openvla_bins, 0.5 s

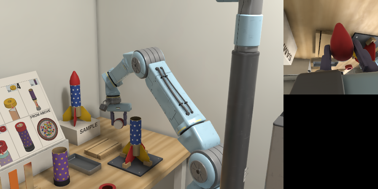R -122 124 1453, 3 99 15, 98 0 -18, 43. Camera 660, 1 -95 -30

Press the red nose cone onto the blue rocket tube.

142 92 90 190 155 106 145
